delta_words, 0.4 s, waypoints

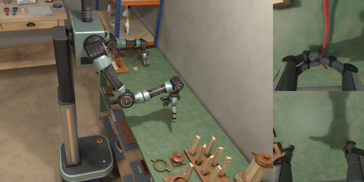R 319 1105 1184, 0 100 0, -28 0 96, 126, tips 0 -75 146, 12 74 147, -12 74 147. L 205 1237 1941, 27 96 4, -16 0 99, 0, tips 0 10 130, 12 -5 131, -12 -4 131. Base. Camera 1246, 6 62 78, 100 -9 0

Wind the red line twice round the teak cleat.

R right 0 tipaway 0t500500500i500500500m500500500 L up 2 open 19t500514500i500483500m500484499 B500500500
